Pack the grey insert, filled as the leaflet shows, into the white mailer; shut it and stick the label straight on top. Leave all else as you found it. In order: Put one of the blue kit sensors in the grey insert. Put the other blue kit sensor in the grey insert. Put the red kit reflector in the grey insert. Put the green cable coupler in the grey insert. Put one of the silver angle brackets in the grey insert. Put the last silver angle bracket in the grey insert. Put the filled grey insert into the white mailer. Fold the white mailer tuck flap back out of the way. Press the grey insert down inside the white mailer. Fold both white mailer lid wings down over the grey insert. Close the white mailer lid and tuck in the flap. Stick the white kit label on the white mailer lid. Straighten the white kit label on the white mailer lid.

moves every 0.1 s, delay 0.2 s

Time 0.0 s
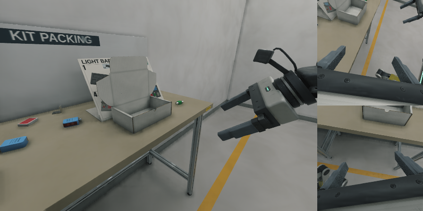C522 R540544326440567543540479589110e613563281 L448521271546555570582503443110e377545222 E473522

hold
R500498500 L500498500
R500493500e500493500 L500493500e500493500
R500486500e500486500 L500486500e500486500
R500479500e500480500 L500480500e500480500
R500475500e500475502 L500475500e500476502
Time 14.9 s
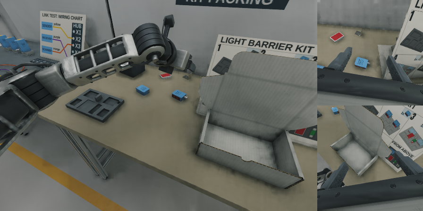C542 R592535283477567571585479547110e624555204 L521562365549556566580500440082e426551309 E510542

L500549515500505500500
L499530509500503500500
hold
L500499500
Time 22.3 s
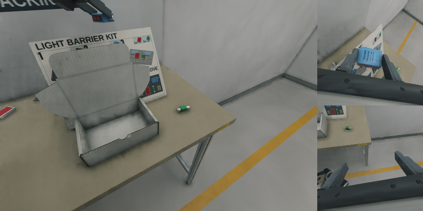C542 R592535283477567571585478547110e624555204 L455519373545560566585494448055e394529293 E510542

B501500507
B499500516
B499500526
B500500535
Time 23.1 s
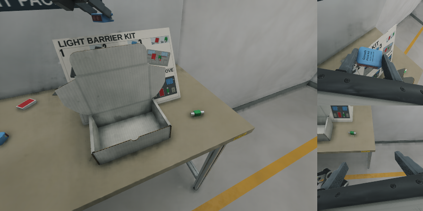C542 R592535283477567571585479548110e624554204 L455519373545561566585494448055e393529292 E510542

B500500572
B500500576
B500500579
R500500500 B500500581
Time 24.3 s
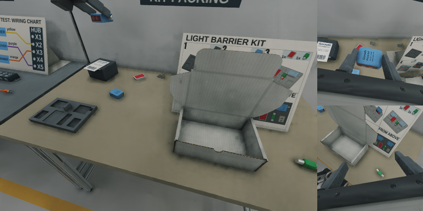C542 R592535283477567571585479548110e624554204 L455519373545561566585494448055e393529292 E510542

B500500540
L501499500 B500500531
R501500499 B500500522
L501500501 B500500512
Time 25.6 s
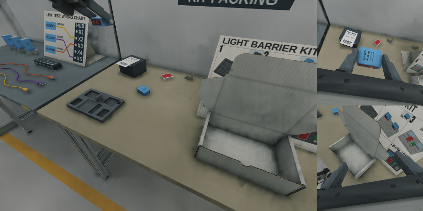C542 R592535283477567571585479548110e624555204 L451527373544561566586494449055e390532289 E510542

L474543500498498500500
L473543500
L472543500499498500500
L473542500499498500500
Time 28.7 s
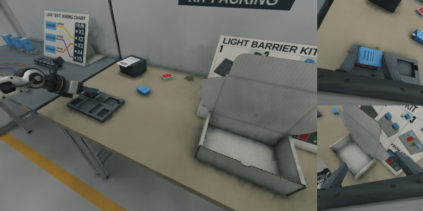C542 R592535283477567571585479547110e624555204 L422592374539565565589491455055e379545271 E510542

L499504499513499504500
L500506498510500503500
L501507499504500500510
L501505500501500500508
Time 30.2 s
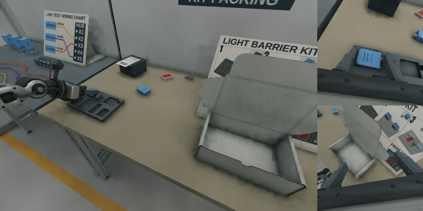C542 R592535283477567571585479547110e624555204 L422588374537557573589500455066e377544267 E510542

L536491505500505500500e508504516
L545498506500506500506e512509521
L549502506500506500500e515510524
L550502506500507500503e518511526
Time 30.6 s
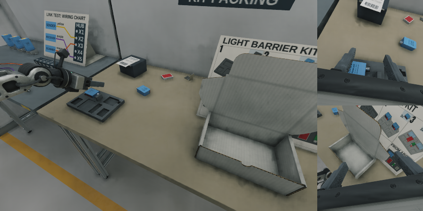C542 R592535283477567571585479547110e624554204 L436583376542557571586500449072e380545273 E510542

L549501506500507500500
L549501506500507500503
L549501506500507500500
L548502506500506500504
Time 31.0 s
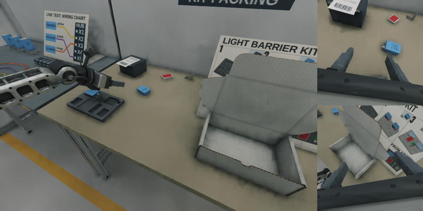C542 R592535283477567571585479547110e624554204 L457583379549557566580500440078e388550284 E510542

L548502506500506500500
L545502505500506500500
L529501503500504500500
L510500501
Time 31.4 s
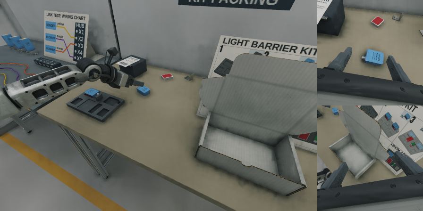C542 R592535283477567571585479547110e624554204 L478584381555557561574500433082e400554294 E510542

hold
hold
L503511502
L506521505
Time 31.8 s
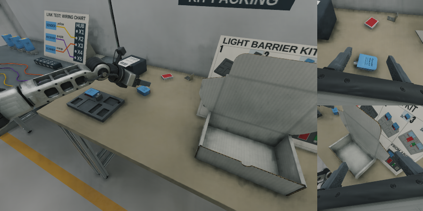C542 R592535283477567571585479547110e624554204 L481584382556557560573500432082e401554295 E510542

L506523505
L503519503
L501516501
L500513500
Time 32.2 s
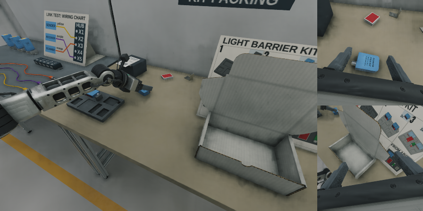C542 R592535283477567571585479547110e624554204 L483593383556557560573500432082e404558296 E510542

L500507500
hold
hold
L500500500500501500467
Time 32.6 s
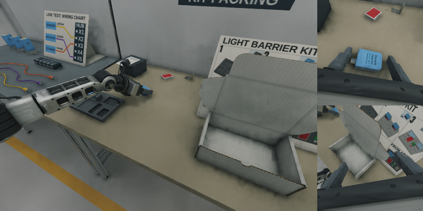C542 R592535283477567571585479547110e624554204 L483596384556557560573500432082e405560296 E510542

hold
L500500500
hold
hold
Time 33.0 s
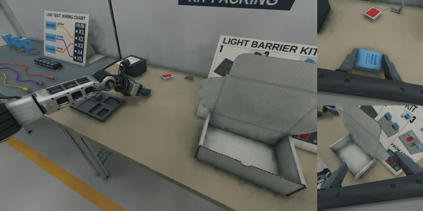C542 R592535283477567571585479547110e624554204 L483596384556557560573500431055e405559296 E510542

hold
L500487500500499500490
L500474500
L500471501500496500500
L499479502499491500500e500490504
L497488504500484501500e503497503
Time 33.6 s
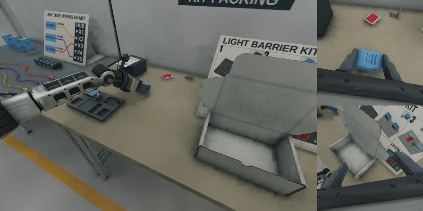C542 R592535283477567571585479547110e624554204 L483588384555557561575500434055e404557297 E510542

L496494504500478501500
L497497504500475500500
L496498504500475499500
L495498504500475499500
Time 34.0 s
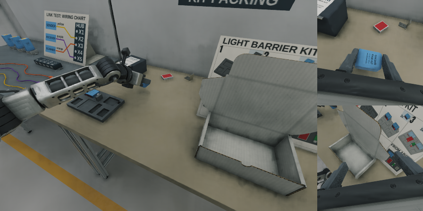C542 R592535283477567571585479547110e624555204 L481585385534558574591501458055e407558298 E510542

L495498503501474500500
L495498502501474500500
L495499502500475500500e527498513
L495499502499475500500e527488515
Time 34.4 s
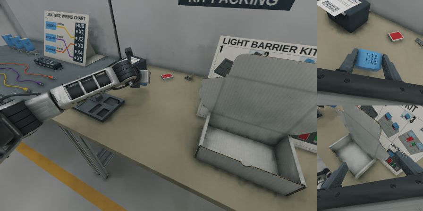C542 R592535283477567571585479547110e624555204 L479584386505557582600500494055e417562302 E510542

L496498501500475500500e529484516
L496498500500475500500e530482515
L495499500500475500500e531481513
L495498499500475500500e535480512
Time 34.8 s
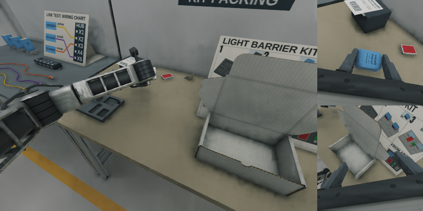C542 R592535283477567571585479547110e624554204 L477583387474557578595500531055e429556308 E510542

L496498499500475500500e537481509
L497501499500478500500e535485506
L498505498500481500500
L498510498500487500500e523495501
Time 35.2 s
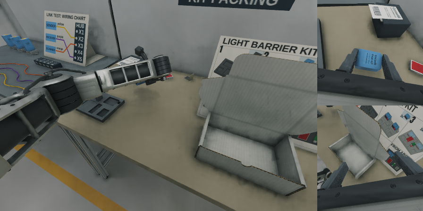C542 R592535283477567571585479547110e624555204 L475583387448557564578500563055e444549312 E510542

L499516499499492500500e516494500
L500519500e511498500
L501521500e507503499
L500515500e502503499
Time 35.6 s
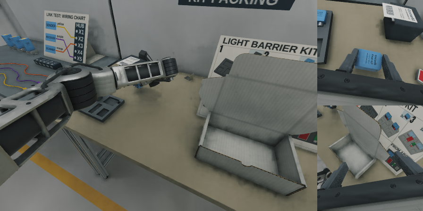C542 R592535283477567571585479547110e624554204 L475589386440557555568500573055e452547312 E510542

hold
hold
hold
L500503500
L500506500e502500500
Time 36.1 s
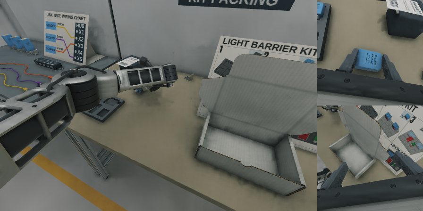C542 R592535283477567571585479547110e624555204 L475593386440558556568500573055e452548312 E510542

L500508500e502499500
L500507500501500500521e501498500
hold
hold
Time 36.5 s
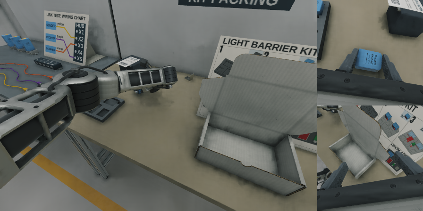C542 R592535283477567571585479548110e624555204 L475595386440557556568500573055e453547312 E510542

L501501500
hold
hold
hold
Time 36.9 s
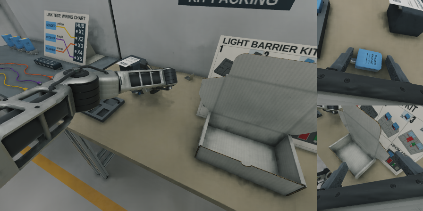C542 R592535283477567571585479547110e624554204 L475596386440557556568500573076e453547311 E510542

L500482500e497484503
L500466500500501500500
L499465500499505500500
L499477500498510499500
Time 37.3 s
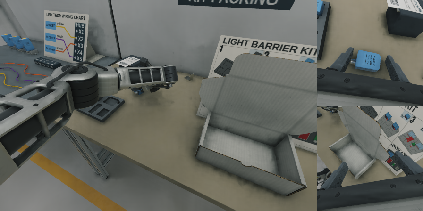C542 R592535283477567571585479547110e624554204 L475589386440557557569500573076e452542313 E510542

L500488502499517499500
L501496503499522498497
L501501502498524499500
L501501501497524499500
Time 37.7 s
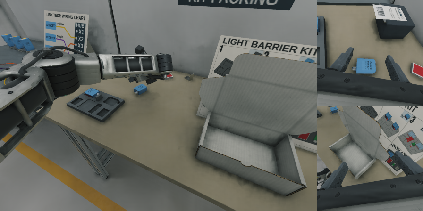C542 R592535283477567571585479548110e624555204 L475583387456559568584500555073e439537313 E510542

L502501500497525499500
L502501500498525499500
L502501500498525499500
L501501499497525499497e470494490
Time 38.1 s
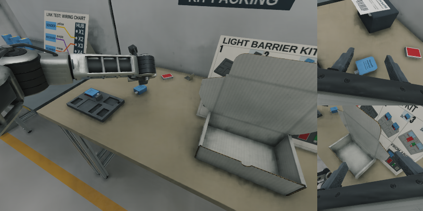C542 R592535283477567571585479548110e624555204 L476583387483562577598500521073e423535310 E510542

L501501499497524500500
L502501498498524500500
L502502498498525500500
L501502497497525501500
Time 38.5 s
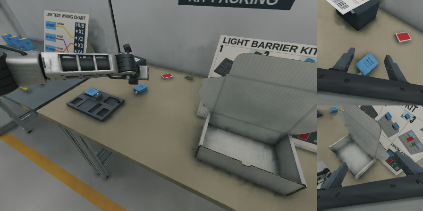C542 R592535283477567571585479548110e624554204 L476583386512565575599500485070e412533305 E510542

L501501497497525501500
L501501497498525501500
L500501496498525501497
L500500496498523501497
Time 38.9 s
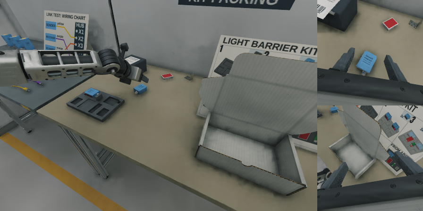C542 R592535283477567571585479548110e624554204 L477584385537568563586500450070e405532302 E510542

L500500498499515501500e499500499
hold
hold
L500500499
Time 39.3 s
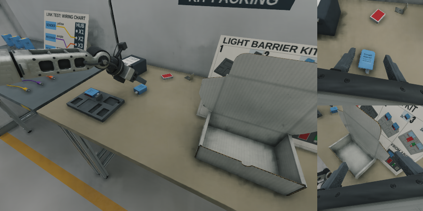C542 R592535283477567571585479547110e624554204 L477584384549569553573500432067e404532301 E510542

hold
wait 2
L502511502
L503521505
L502524504
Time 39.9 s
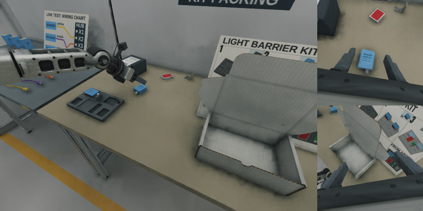C542 R592535283477567571585479547110e624554204 L477585384549570553573500432067e405533302 E510542

L501519503501500500500
L501516501
L500513500
L499508500
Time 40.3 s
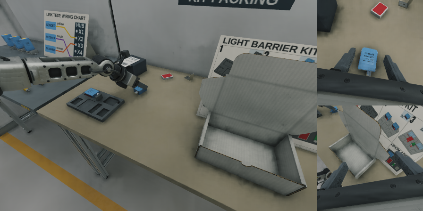C542 R592535283477567571585479547110e624554204 L478594386549569553573500432067e407537303 E510542

hold
L500500500
L500500500500500500468
hold
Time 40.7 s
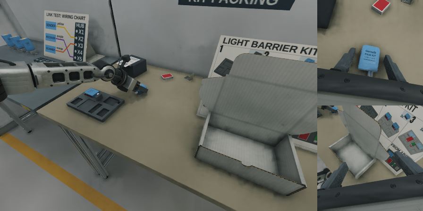C542 R592535283477567571585479547110e624554204 L478597386549569553573501432067e407538303 E510542

L500500500
hold
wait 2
L500486500500500500490
L500473500500499500500
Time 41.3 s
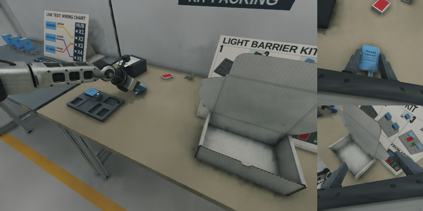C542 R592535283477567571585479547110e624554204 L478597386549569553573501432041e407538303 E510542

L497470499500495500500
L493478496500489501500
L489488494499483502500
L486494492499478502500
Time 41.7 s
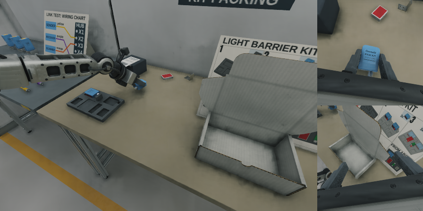C542 R592535283477567571585479548110e624554204 L477587385546569555577501436041e405532302 E510542

L484496491499474501500e499491499
L484496491500473501500
L484496491500473502500
L483497490499473502500
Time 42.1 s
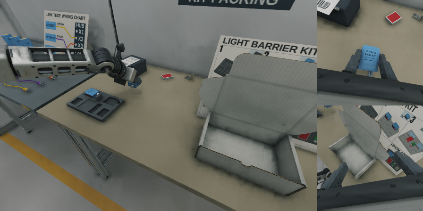C542 R592535283477567571585479547110e624555204 L471584382523571566593503465041e404528301 E510542

L483497489499474501500
L483497488499474501500e511495506
L484498488498474501500
L484497488498473502500
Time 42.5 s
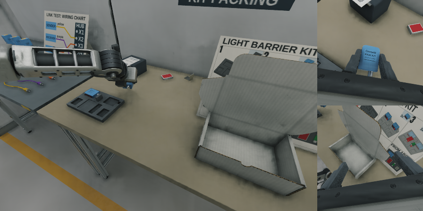C542 R592535283477567571585479548110e624555204 L463583377495572570600505503041e407527302 E510542

L484497487498473501500
L484498486498474501500
L484498486497474501500
L485497486497474501500
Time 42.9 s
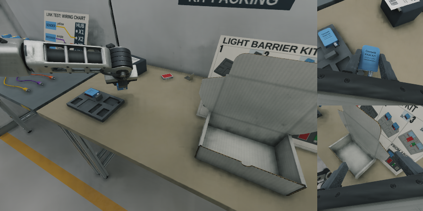C542 R592535283477567571585479547110e624554204 L456581372468573560591507541041e413526305 E510542

L485497485498474500500
L485498485498474500500e510499504
L487500486498477500500e510499504
L489503488498480500500
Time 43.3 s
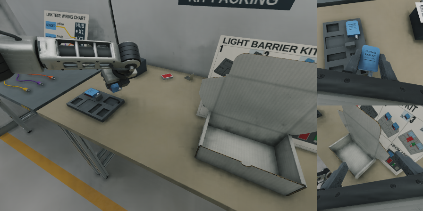C542 R592535283477567571585479547110e624554204 L450580365447575541569509572041e418526308 E510542

L493509491499485500500
L496515495499491500500
L498520498500496500500
L499522499
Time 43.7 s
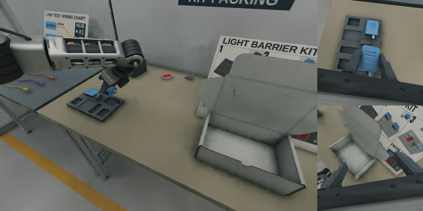C542 R592535283477567571585479548110e624555204 L446583361439575524547511588041e420528309 E510542

L500514500
L500505500
hold
hold
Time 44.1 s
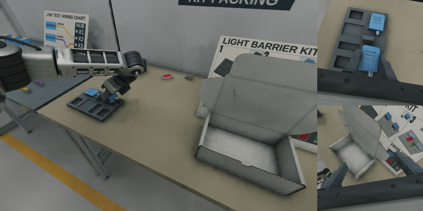C542 R592535283477567571585479547110e624555204 L445590360438575523545511589041e421531309 E510542

L501502501
L501505501500501501500
L501506501
L500505501
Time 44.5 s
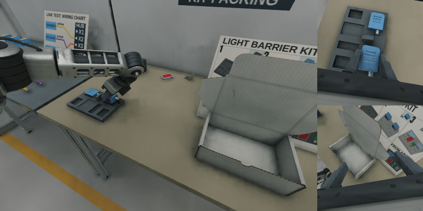C542 R592535283477567571585479547110e624555204 L445591361438575523546511588041e421532309 E510542

L499503503
L498502504501500500500
L499502502507500502500
L500504499513500503500
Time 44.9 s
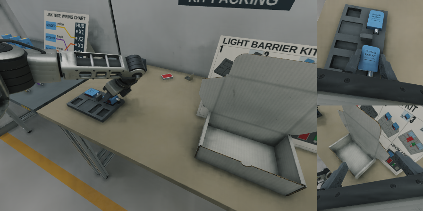C542 R592535283477567571585479547110e624555204 L445592362438575524546510588041e422533310 E510542

L501506498511500502500
L500507499504500501510
L500505500500500500508
hold
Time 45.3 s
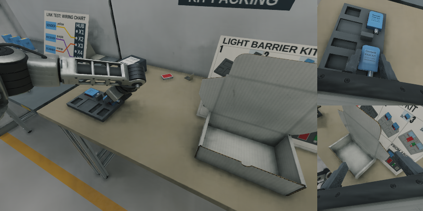C542 R592535283477567571585479548110e624555204 L445595362436569533546500589045e421534309 E510542

hold
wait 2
L499483500
L497467501500502501503
L491468505501508501503
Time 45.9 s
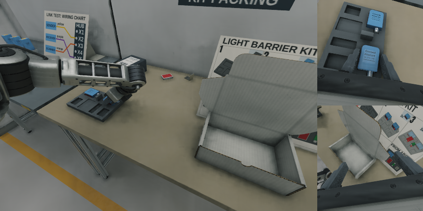C542 R592535283477567571585479547110e624555204 L445595361436569533546501589049e421533309 E510542

L483481509501514501503
L475492514501520502500
L470498516502524503503
L469501516503525502500e458497473
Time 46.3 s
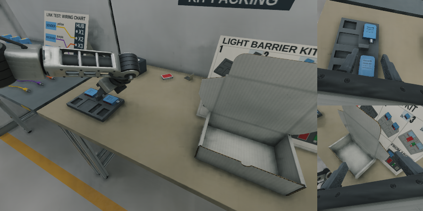C542 R592535283477567571585479548110e624555204 L440583364441568543559500581054e410528304 E510542

L470502516502526502503e460498470
L471502516502526502500e463501468
L471502515503526501503
L472502514503526501500
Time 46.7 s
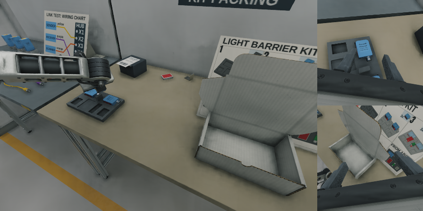C542 R592535283477567571585479548110e624554204 L427584371459564564585501553060e393527292 E510542

L472502513503526501503
L472502514503526500500
L474501513503524500500
L483499508503515500500
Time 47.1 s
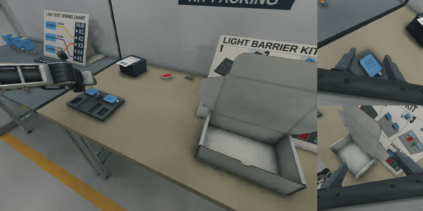C542 R592535283477567571585479548110e624554204 L415584377485561578598501518066e381530277 E510542

hold
hold
L501500500500500500500
hold
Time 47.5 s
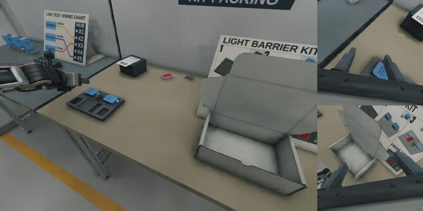C542 R592535283477567571585479547110e624554204 L409584380500559581600501500066e379531273 E510542

B500500499
B500500493
B500500481
B500500467
R501500499 L501500501 B500500455
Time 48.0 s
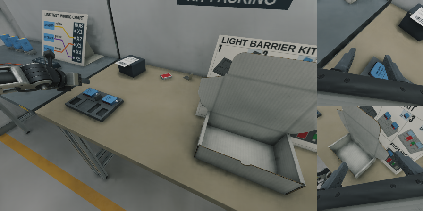C542 R592535283477567571585479547110e624554204 L409584380500559581600500499066e379531273 E510542

B500500444
L501500500 B500500436
L501500500 B500500429
B500500426
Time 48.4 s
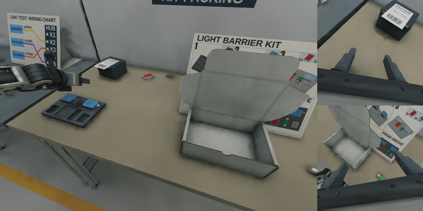C542 R592535283477567571585479547110e624554204 L409584380500559581600500499066e379531274 E510542

B500500424
L500500500 B500500426
B500500430
B500500437
